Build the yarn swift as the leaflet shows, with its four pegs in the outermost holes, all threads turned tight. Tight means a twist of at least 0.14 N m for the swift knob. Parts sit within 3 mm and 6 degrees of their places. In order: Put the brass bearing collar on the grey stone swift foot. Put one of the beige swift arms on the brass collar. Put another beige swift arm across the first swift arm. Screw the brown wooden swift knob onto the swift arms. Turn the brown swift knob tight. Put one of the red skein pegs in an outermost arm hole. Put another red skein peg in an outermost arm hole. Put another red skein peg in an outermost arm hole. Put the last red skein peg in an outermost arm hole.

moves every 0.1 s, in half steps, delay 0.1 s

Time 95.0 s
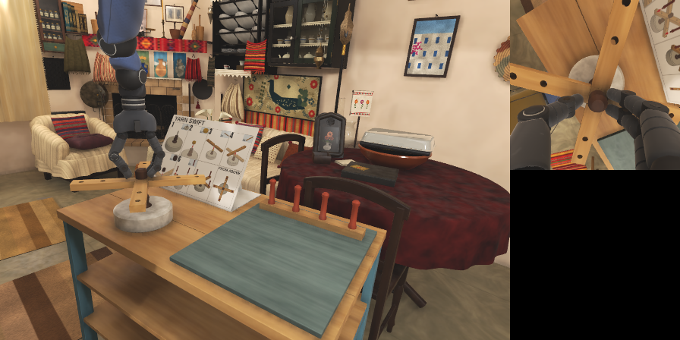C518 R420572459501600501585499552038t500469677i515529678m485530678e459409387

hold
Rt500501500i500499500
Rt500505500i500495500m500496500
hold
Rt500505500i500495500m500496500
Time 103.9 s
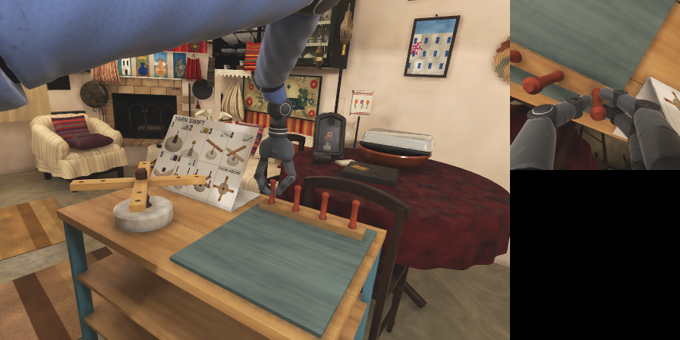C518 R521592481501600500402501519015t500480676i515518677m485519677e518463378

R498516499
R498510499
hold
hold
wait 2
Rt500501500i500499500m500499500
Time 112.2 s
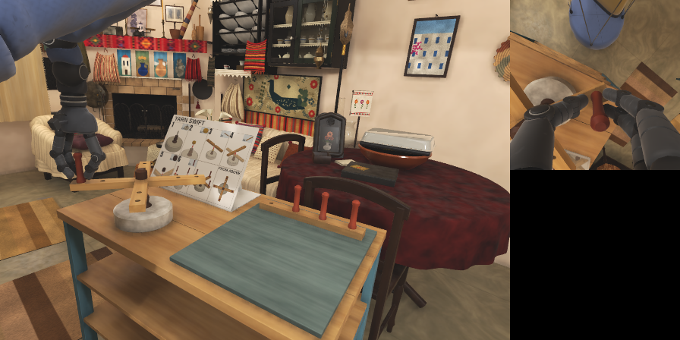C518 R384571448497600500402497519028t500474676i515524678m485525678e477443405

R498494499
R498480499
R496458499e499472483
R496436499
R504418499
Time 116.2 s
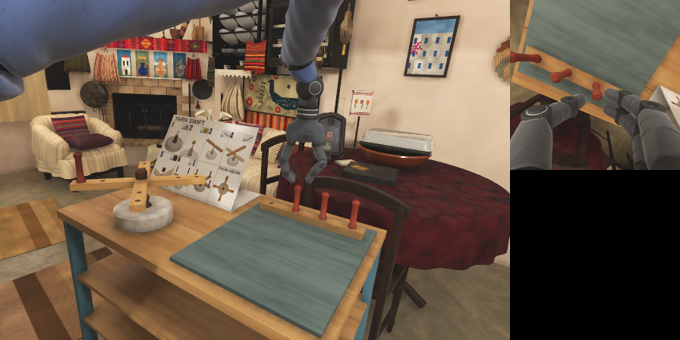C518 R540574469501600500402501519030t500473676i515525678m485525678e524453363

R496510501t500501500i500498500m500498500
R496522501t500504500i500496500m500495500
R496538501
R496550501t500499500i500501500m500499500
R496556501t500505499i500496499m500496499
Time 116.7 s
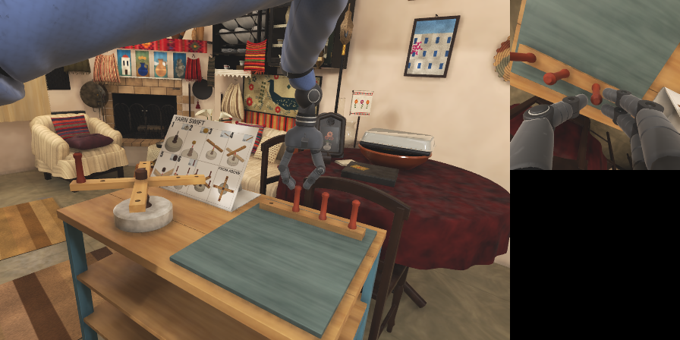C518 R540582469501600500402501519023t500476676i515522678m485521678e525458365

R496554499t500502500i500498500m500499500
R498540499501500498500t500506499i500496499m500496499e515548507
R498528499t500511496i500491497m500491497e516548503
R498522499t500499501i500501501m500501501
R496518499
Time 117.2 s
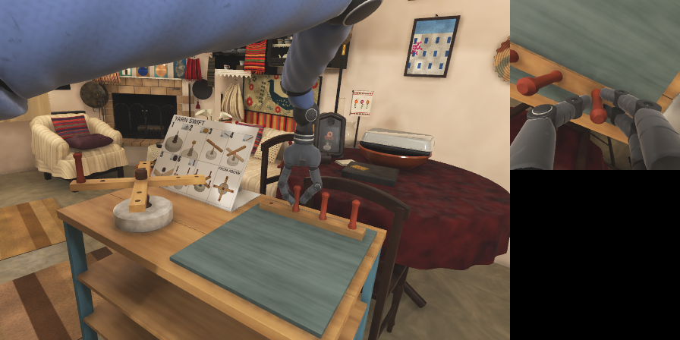C518 R540593469501600500402501520010t500483674i515516676m485516676e528468366

R496510499t500493503i500505502m500505502
Rt500497501
Rt500499500i500501500
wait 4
R498496501
hold
R498496499
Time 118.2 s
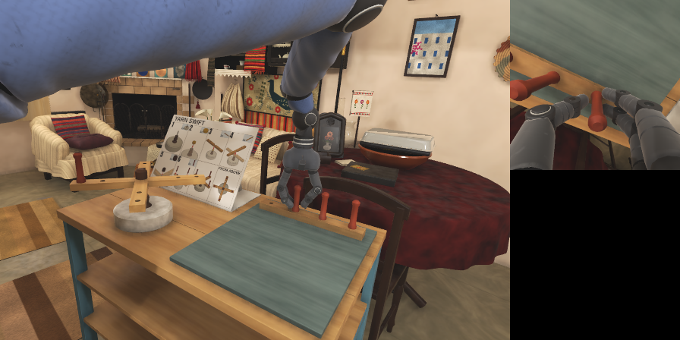C518 R540595469501600500402501519021t500478677i515521678m485521678e528469366

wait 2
Rt500505500i500495500m500494500
hold
Rt500505500i500495500m500494500
Rt500501500i500495500m500499500
Rt500501499i500499499m500498499
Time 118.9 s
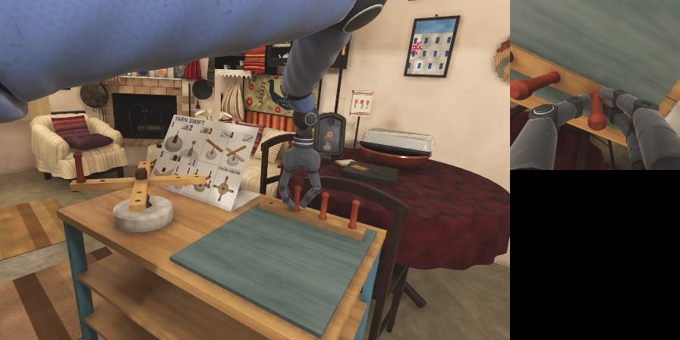C518 R540595469501600500402501519012t500481677i515516679m485516679e529469366

Rt500511495i500493497m500490496
Rt500520491i500487494m500484493
Rt500520492i500486495
Rt500518492
Ri500486494m500485494
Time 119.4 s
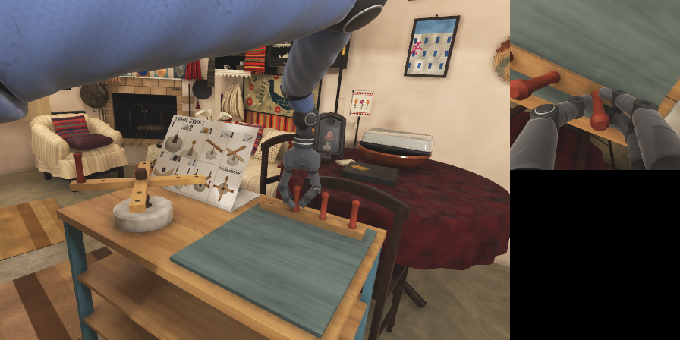C518 R540595469501600500402501519008t500485676i515515678m485514678e529469366

Ri500486494
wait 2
R498482499
R494466500
R478450504
R458446508
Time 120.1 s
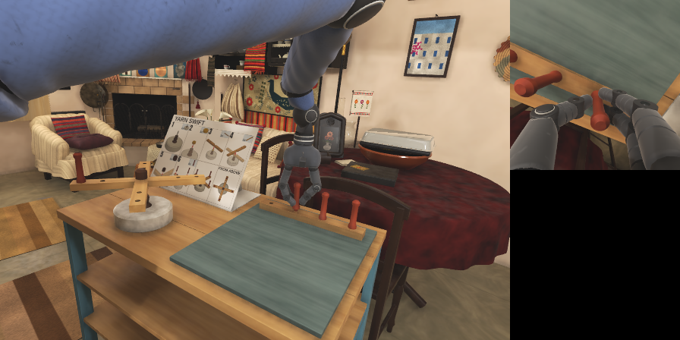C518 R539589469501600501402501520008t500485676i515515677m485514678e528466365

R428452516
R404462519498500501500e475480526
R397466523e472482531
R395468522499500502500t500519491i500484493m500483493e474486530
R396468521i500485494m500484494e476488530
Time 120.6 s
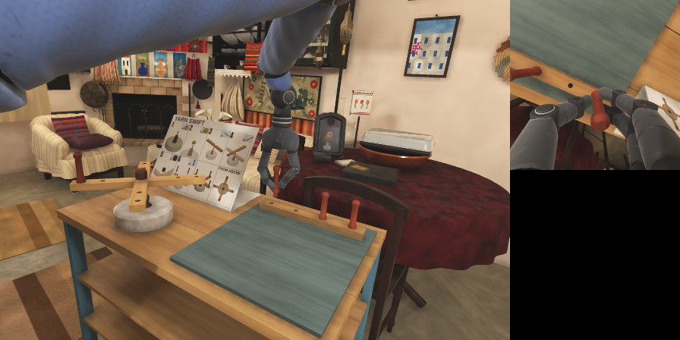C518 R515579475501600500402501520007t500485676i515515677m485514678e522459370

R396466521t500517492i500486494m500485494e473488534
R395468522499500502500t500519491i500484493m500483493e470490537
R397472523t500517492i500486494m500486494e467492538
R395472522499500504500e465492540
R394474520
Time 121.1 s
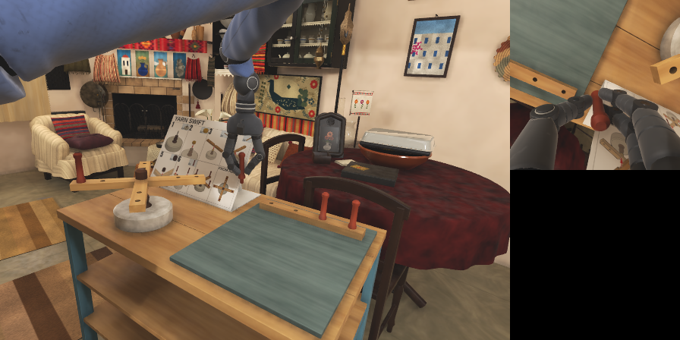C518 R487571481500600500402500520007t500485676i515515677m485514678e514454379

R393476522t500518492i500485494m500484494
R395478522t500517493i500486494m500485494e449478543
R393480522499498502500e439464544
R391480521t500518492i500485494e443476543
R393484522499500502500t500519491i500484493m500483493e451496544
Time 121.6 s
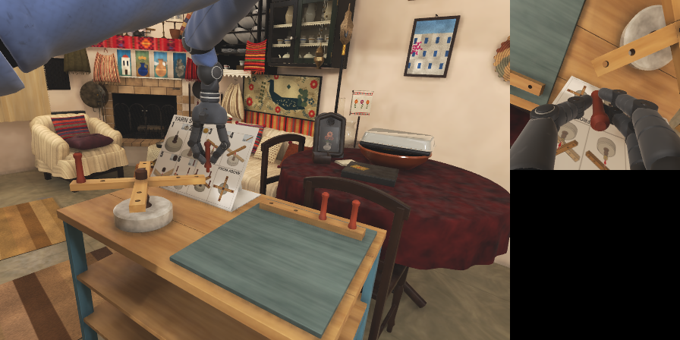C518 R461566487499600500402499519008t500484676i515515677m485514678e500447390

R393486522e451504546
R395486522t500517492i500486494m500486494e449504545
R391486523499500502500e447504544
R391488523e442504545
R393488522499500502500e440506545
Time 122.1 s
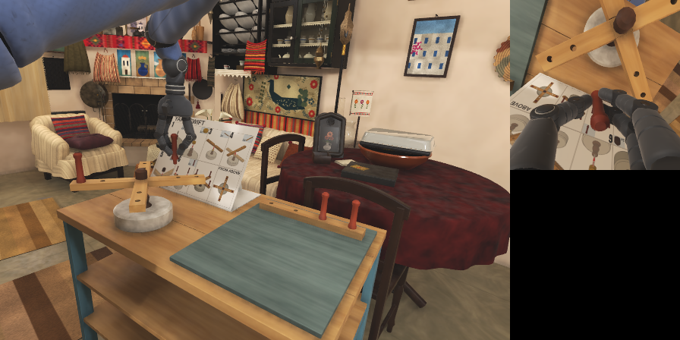C518 R430563494498600499402498519007t500484676i515515677m485514678e485447402

R402490518e446508540
R416492516e452508534
R443506510e470512524
R472516504
R492512500
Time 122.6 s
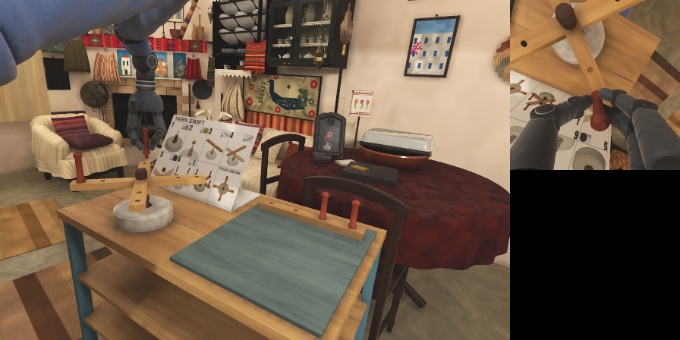C518 R412563498498600499402498519007t500484676i515515677m485514678e474449410

R498502499501500502500
hold
hold
hold
hold
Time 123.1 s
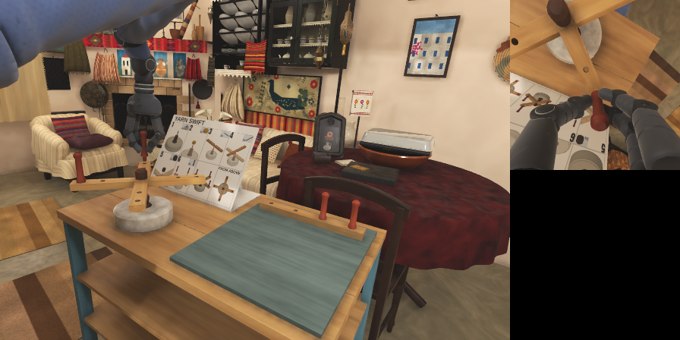C518 R411564498496600499402497519007t500484676i515515677m485514678e474449410

R501498498
hold
hold
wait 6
R495506496503500497500
R493514496504500495500
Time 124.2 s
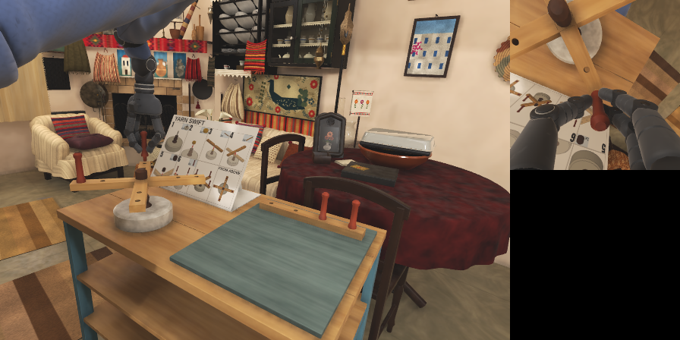C518 R412565498497600500402497519007t500484676i515515677m485514678e475449410

R494516498503500497500
R496516499
R498520499
R499522498
R498512499
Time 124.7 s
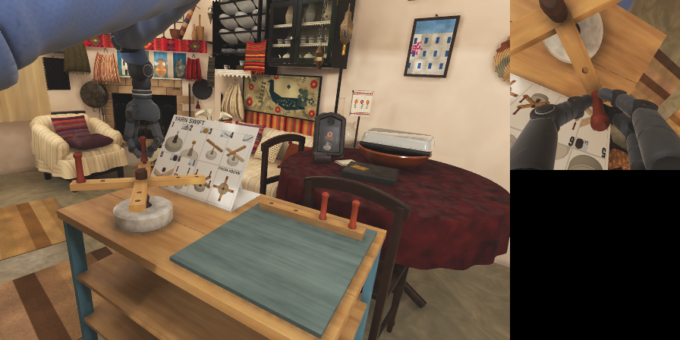C518 R411571498498600501402498519007t500484676i515515677m485514678e475453412

R498502499
hold
hold
hold
Rt500511495i500491496m500490496
R498496499t500503499i500498499m500498499
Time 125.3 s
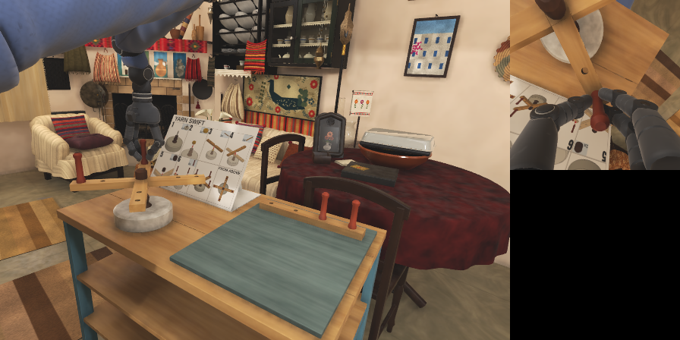C518 R411571498498600501402498519008t500484676i515515677m485514678e475453412

Rt500499500i500501500m500501500
Rt500498500i500502500m500502500
Rt500497500i500503500m500503500
Rt500495500i500505500m500507500
Rt500491500i500509500m500511500
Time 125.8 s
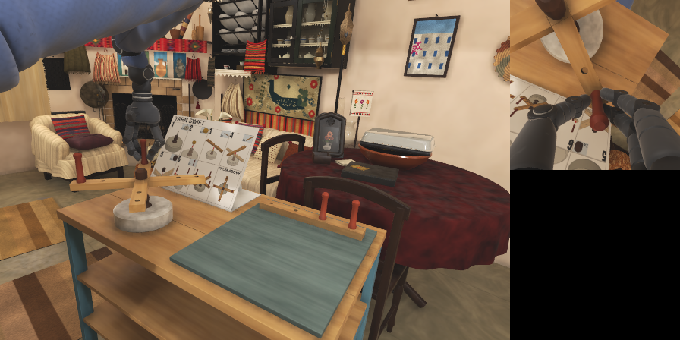C518 R411571498498600501402498519019t500479676i515520678m485520678e475453412

Rt500493500i500507500m500508500
Rm500504500
R499492498
R499478498
R499460498
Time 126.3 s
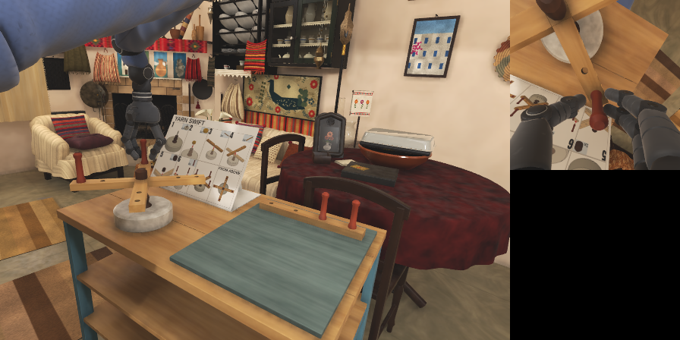C518 R411569498498600501402498519030t500473676i515526678m485526678e475452411

R498438499e492464485
R503420497
R517408493
R539418489e498432458
R570448482e515438450
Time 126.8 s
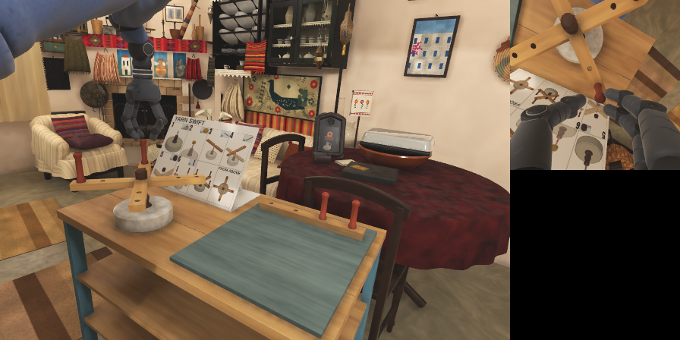C518 R417548496499600502402498519030t500473676i515526678m485526678e474437403

R592480474e543472455
R602500473e559496457
R602508473
R600510472
R599508471499500498500
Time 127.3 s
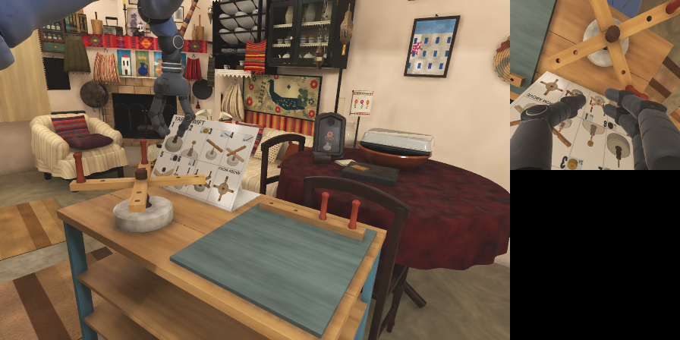C518 R445549489498600501402498519030t500473676i515526678m485526678e489434390

R596508473e545502463
R598510473e543504463
R600512474e545508461
R598512473e543510463
R600512474e540510464
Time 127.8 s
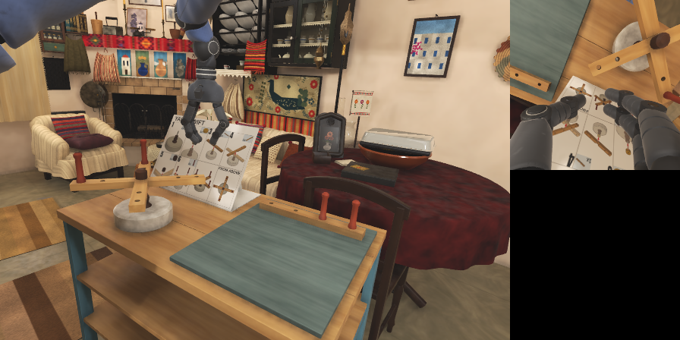C518 R471552481499600501402498519030t500473676i515526678m485526678e502435378

R598514473
R600516474e547528468
R598518473
R596522473499500498500
R596522473
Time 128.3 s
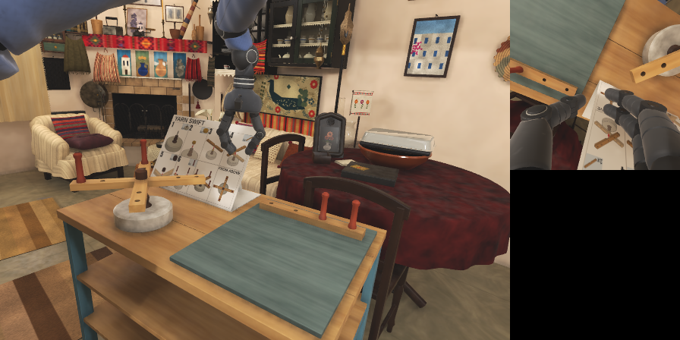C518 R501558473499600500402499519030t500473676i515526678m485526678e514440367

R596522473
R594524472e527518475
R596524473
R595524475501500496500
R598526473
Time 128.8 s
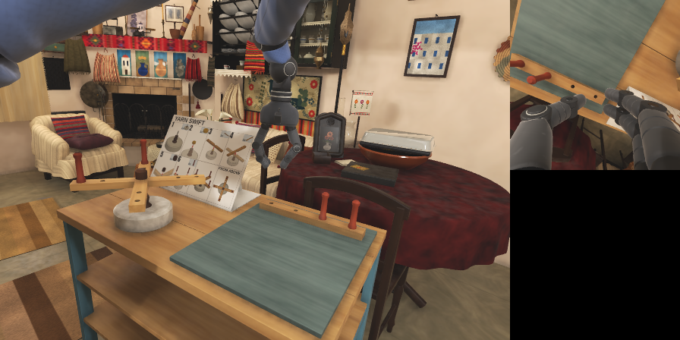C518 R528565465500600500402500519030t500473676i515526678m485526678e521445359

R596526473
R596524473
R592524474
R583522475
R569518479
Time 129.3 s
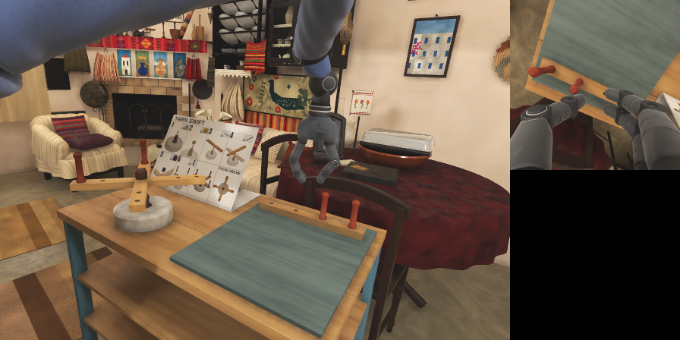C518 R552572459500600501402500519030t500473676i515526678m485526678e528452354

R548510487e518536497
R528504492e519540499
R509500497
hold
R496496501
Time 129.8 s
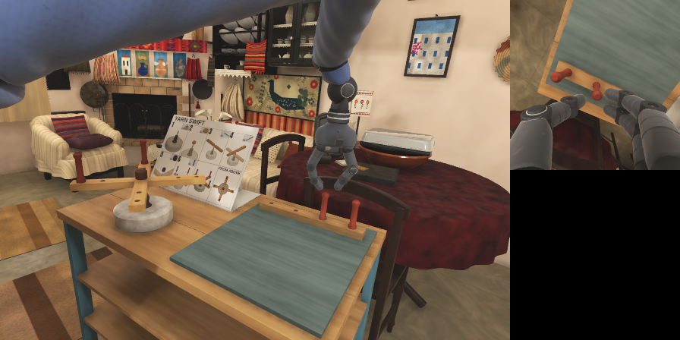C518 R559574457500600501402500519030t500473676i515526678m485526678e531457353

hold
hold
hold
R496496501
hold
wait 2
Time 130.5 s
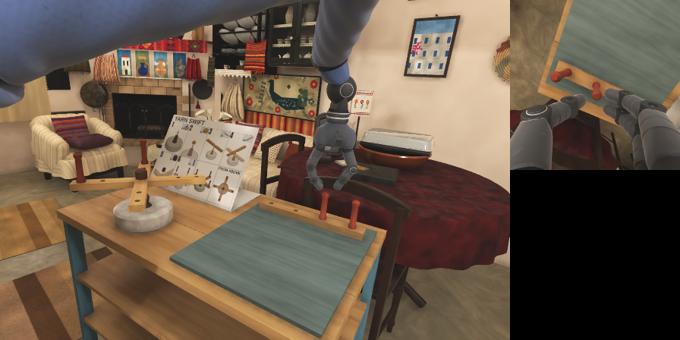C518 R559574457501600501402500519030t500473676i515526678m485526678e531457353

R496508501t500504501i500496501m500495500
R495522503
R496540501t500504500i500495500
R496550501t500506498i500495499m500495499
R496558499t500501500i500498500m500499500
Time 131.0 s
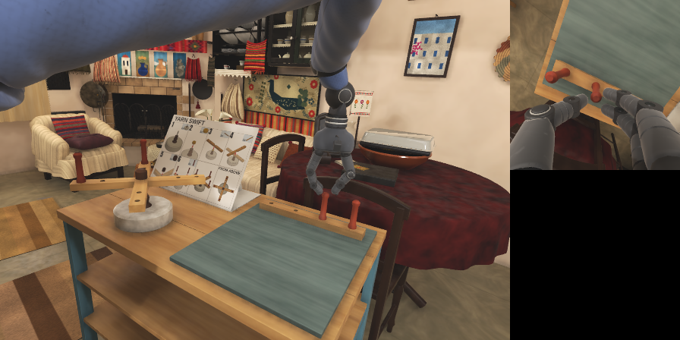C518 R559580457501600500402500519022t500477677i515522678m485521678e532462354

R496552499
R496542499
R496528499
R496522499
R498518499
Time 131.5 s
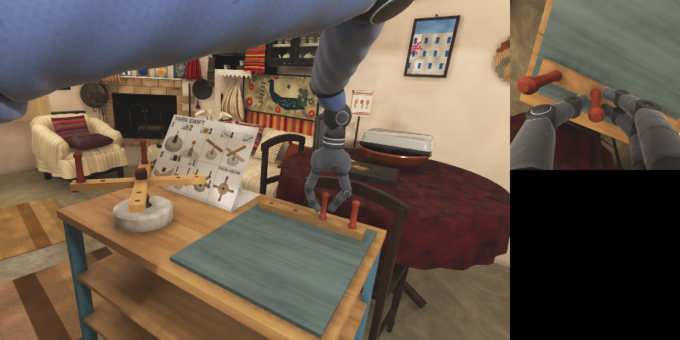C518 R558593457500600500402500519020t500478677i515520678m485520678e534469355

R498508499
hold
hold
hold
hold
Rt500506500i500494500m500495500
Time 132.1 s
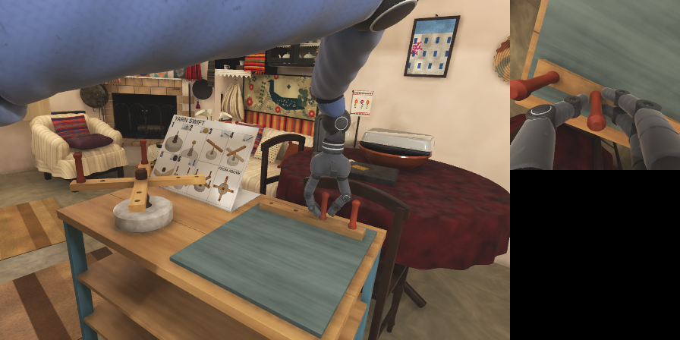C518 R559595457501600501402500519020t500478677i515520678m485520678e534470355

hold
Rt500506500i500494500m500495500
Rt500501500i500497500m500499500
Rt500511496i500492497m500492497
Rt500521490i500485493m500484493
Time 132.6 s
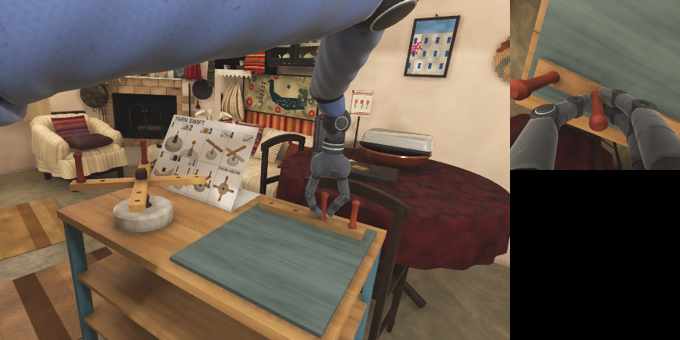C518 R559595457501600501402500519011t500483677i515515679m485517678e534470355

Rt500528485i500479490m500478490
hold
Rm500478491
Ri500479491
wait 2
R498482501e493492510
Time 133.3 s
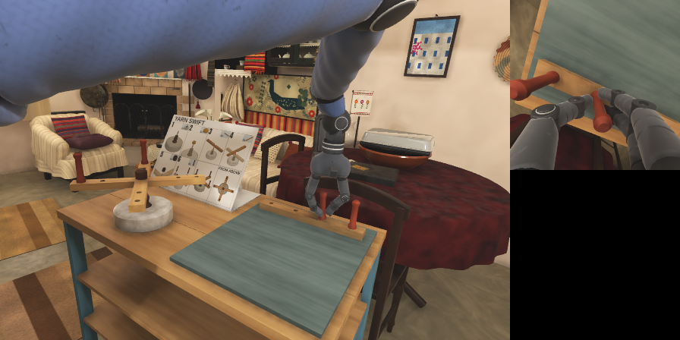C518 R559595457501600501402500519007t500485676i515513678m485515678e534470355

R494466500
R478452496
R458450487
R431458479498500499500
R408470472
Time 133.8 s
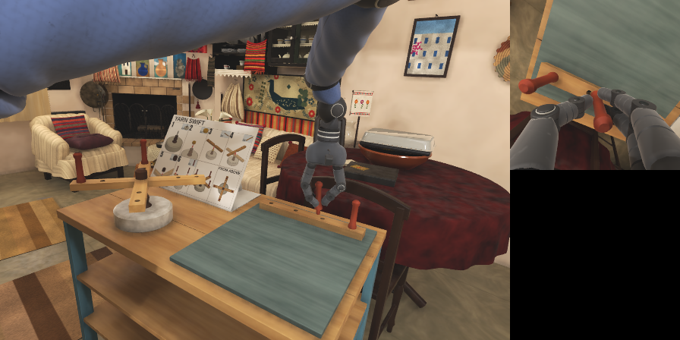C518 R550585455501600501402501519007t500485676i515513678m485515678e533462351

R398476471499500502500e503482476
R397476469e503482478
R395478468499500504500e501486482
R397476469
R396478471
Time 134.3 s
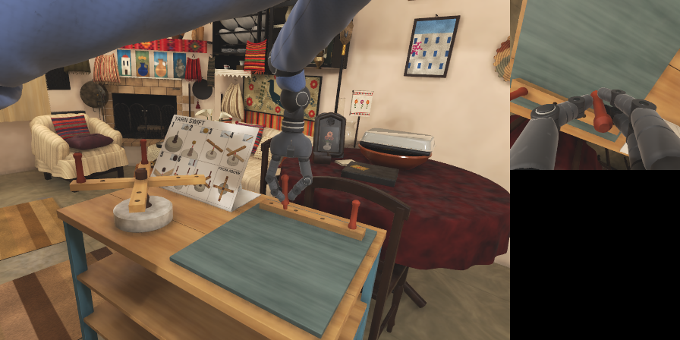C518 R523579447500600501402500519007t500485676i515513678m485515678e534456343

R394478470497500503500
R396478471e494484498
R398476471
R396476471499500504500
R394478470
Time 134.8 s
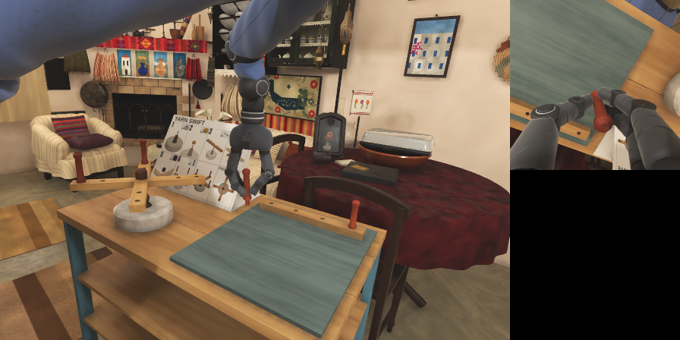C518 R495573439499600500402499519007t500485676i515513678m485515678e532451342

R396478471e491488510
R396478471e487484515
R396478471e487486517
R396478471499500504500e486486519
R396478471e485486523
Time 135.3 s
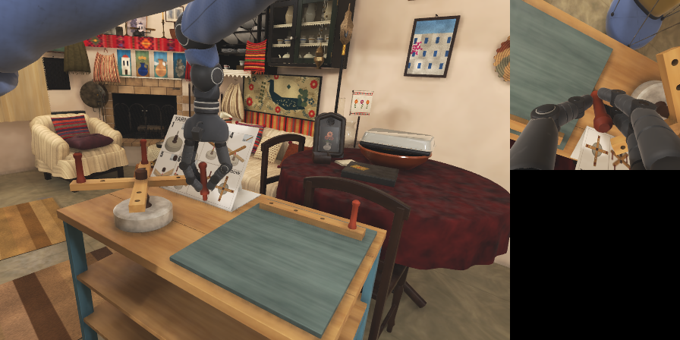C518 R468568431499600500402499519007t500485676i515513678m485515678e528446346

R394476472e481486528
R394478472e478488531
R398480471e475486534
R408480474499500504500e476486530
R419484477
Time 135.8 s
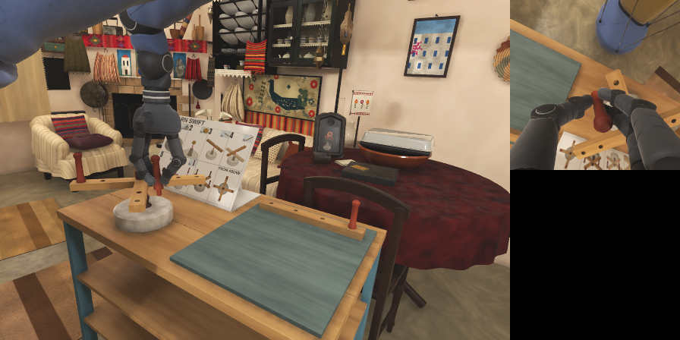C518 R439562423497600500402497520007t500485676i515513678m485515678e521440356

R446500486
R471514493
R488512498
hold
hold
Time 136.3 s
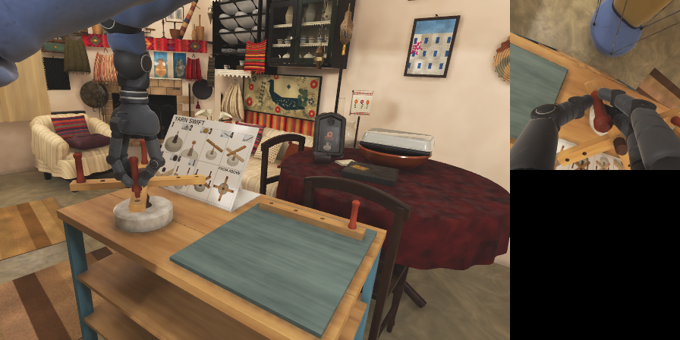C518 R434564421496600500402496520007t500485676i515513678m485515678e519441360

hold
hold
Rt500525488i500479490m500478490
hold
hold
hold
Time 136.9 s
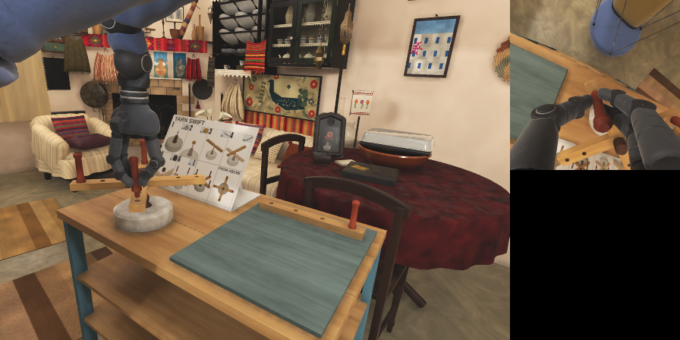C518 R433564421496600500402496520007t500485676i515513678m485515678e519441360

R497504497503500503500
R499510496506500506500
R501512496506500506500
R499512498
R496512499
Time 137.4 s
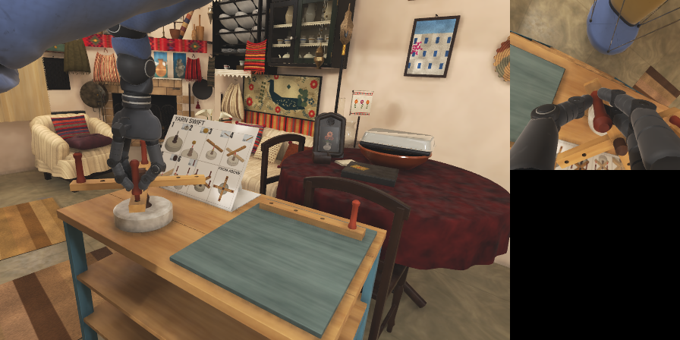C518 R434567421492600504402492519007t500485676i515513678m485515678e523445357

R496514501
R496516501
R496516499
R498510499
hold
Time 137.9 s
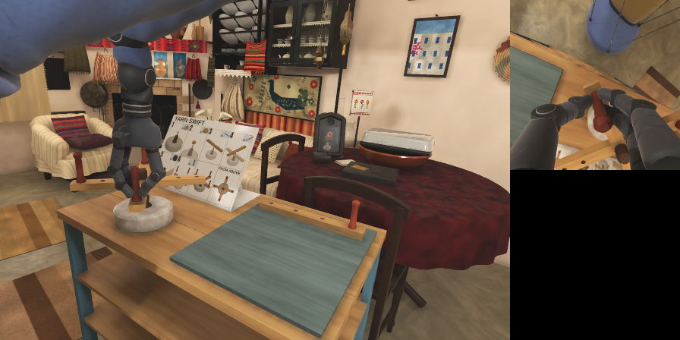C518 R434571421492600504402492519007t500485676i515513678m485515678e524449359

hold
hold
hold
Rt500513495i500489496m500488496
Rt500501500i500499500m500499500
R496496499t500499500i500501500m500501500
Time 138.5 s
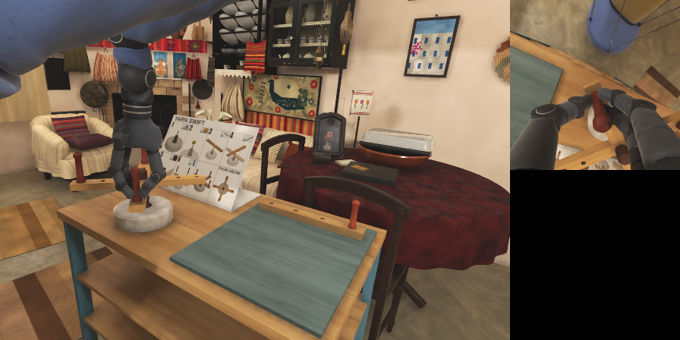C518 R434571421493600504402492519009t500484677i515514678m485516678e524449359

Rt500498500i500503500m500503500
Rt500497499i500504499m500504499
Rt500492499i500509499m500508499
Rt500490500i500511500m500509500
R498498501t500493500i500508500m500506500
